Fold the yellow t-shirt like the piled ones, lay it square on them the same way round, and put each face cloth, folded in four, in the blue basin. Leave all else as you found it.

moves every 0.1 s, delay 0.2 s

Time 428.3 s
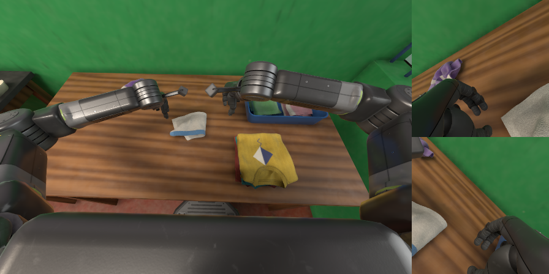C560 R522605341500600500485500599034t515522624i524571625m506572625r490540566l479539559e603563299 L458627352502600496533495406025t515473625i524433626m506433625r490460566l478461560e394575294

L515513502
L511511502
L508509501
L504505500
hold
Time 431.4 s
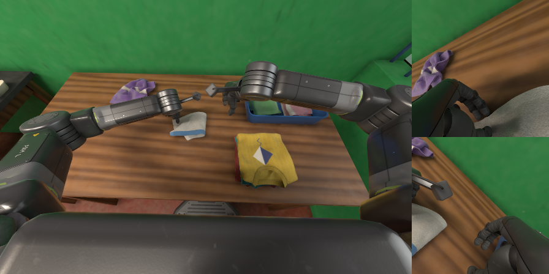C560 R522605341499600500485500599034t515522624i524571625m506572625r490540566l479539559e603563300 L465638354503600495540494408014t514473625i524445626m506444625r490460566l478461560e403582298

Li499506499m500505500
Li499505499m500505500
Lt501491498i499503499m500503498
Lt502477493i497508496m499508495r500500498l501500498
Lt504465486i496513493m498513491r500500497
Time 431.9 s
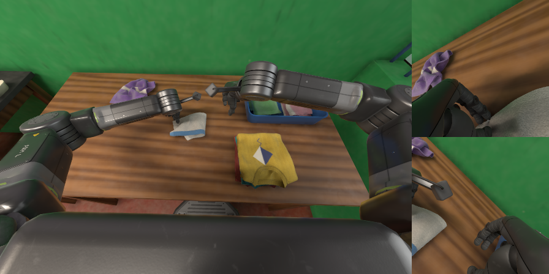C560 R522605341499600500485500599034t515522624i524571625m506572625r490540566l479539559e603563300 L465638354503600495540494408007t514473625i524452625m506451626r490460566l478461560e403582298

Lt505463484i496514493m498514491l501500497
Lr500500497l501500497
Li497515493r500500497
Lt505465485m498514492r500500497l500500498
Lr500500497l500500498
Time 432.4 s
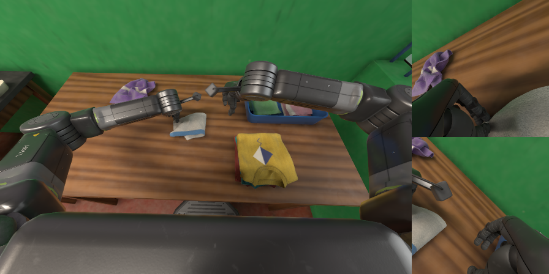C560 R522605341499600500485500599034t515522624i524571625m506572625r490540566l479539559e603563300 L465639354502600495540494408000t514467623i522453625m506453624r490460562l479461556e403582298

Li495516492m498515492l500500498
Lt505465484m498515491r500499497l500499498
Ll500499498
L499499499501500500500m498516491
L498494499502501501500r500499498l500499499
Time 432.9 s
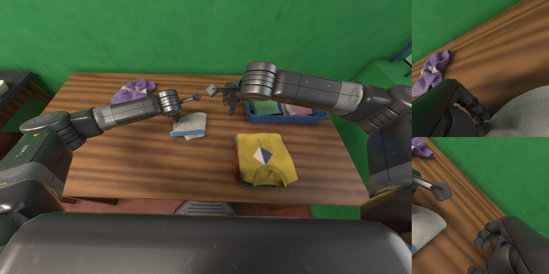C560 R522605341499600500485500599034t515522624i524571625m506572625r490540566l479539559e603563300 L465639354502600495540494408000t514466624i524453625m506453624r490460558l479460553e403582298

L496487499503502501500l500499499
L493481498504504502500t506464484m498516490r499499499
L490480498503505501500r499498499l500499499e486487496
L486483498502506501500e483486494
L481486499501507500500t506464483
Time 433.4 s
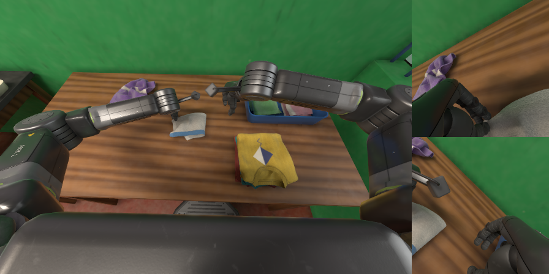C560 R522605341499600500485500599034t515522624i524571625m506572625r490540566l479539559e603563299 L463634354500600499536499407000t514466624i524453625m506454625r490458556l478459551e399579297

L476488499501507500500
L473489499500507500500
L471491498500507500500
L470494498500507500500
L471496498500507500500
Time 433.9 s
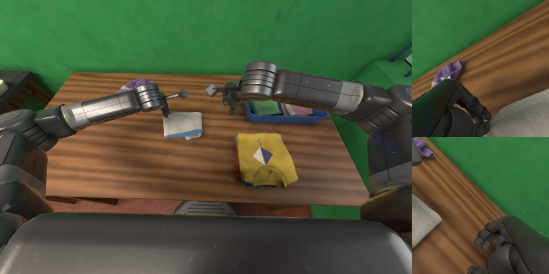C560 R522604341500600500485500599034t515522624i524571625m506572625r490540566l479539559e603563299 L452628354500600500526500403000t514465624i524452625m506453625r490457556l478458551e388573289

L472498498500508500500
L473499498500508500500e481488479
L473501498500507500500
L473502498500507500500
L474504497500507500500
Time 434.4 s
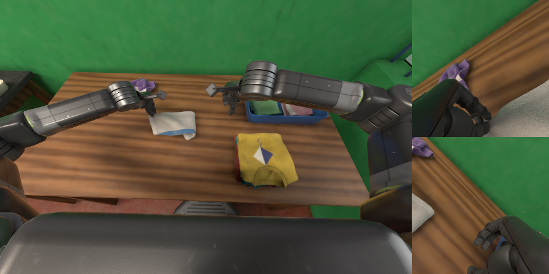C560 R522605341500600500485500599034t515522624i524571625m506572625r490540566l479539559e604563300 L438627353500600500513500401000t514465624i524452625m506453625r490457556l478458551e378568279

L476504497501506500500
L481504497501505500500
L486503498500504500500
L492501498
L497500499
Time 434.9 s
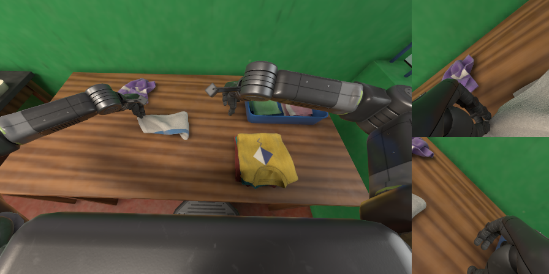C560 R522605341500600500485500599034t515522624i524571625m506572625r490540566l479539559e604563300 L427629352500600500503500400000t514465624i524452625m506453625r490457556l478458551e373566271

hold
hold
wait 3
L502498499
hold
hold
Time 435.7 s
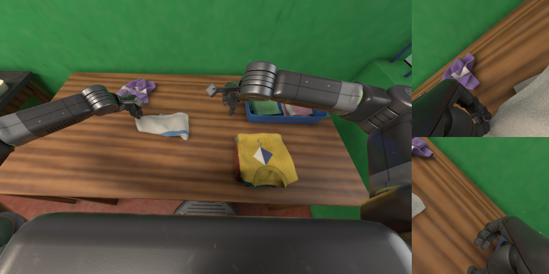C560 R522605341500600500485500599034t515522624i524571625m506572625r490540566l479539559e604563300 L425630352500600500502500400000t514465624i524452625m506453625r490457556l478458551e373566270

L501499499
hold
L501499499500501500500
R500499500t500503500i500496500m500497500
R497501501t500505500i500498500m500498500 L499499499
R493503502t500499500i500499500m500500501 L497499499500501500500
R489506503500501500500t500501500i500499500m500499500 L495500499500502500500
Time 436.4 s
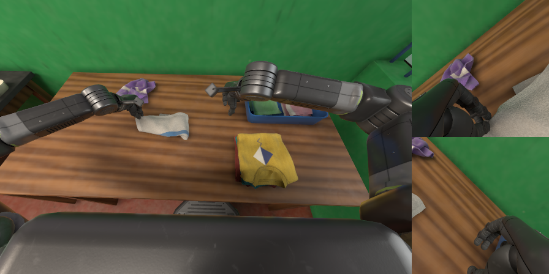C560 R521605341500600500485500599032t515523624i524570625m506570625r490540566l479539559e603563300 L425630352500600500501500400000t514465624i524452625m506453625r490457556l478458551e373566270

R485508504500502500500t501513497i499492499m500493498r500500498l500501499 L493500499
R482510505500502500500t500503500i500498500m500497500r501500500l500500501 L492501498500502500500
R480510506500502500500t501509498i500496499m500495499r500500499l500501500 L491500498501503500500
R480511507t499494501i501503500m500502501r500500501l500500501 L491500498501503500500
R480510507500502500500 L491500499500503500500
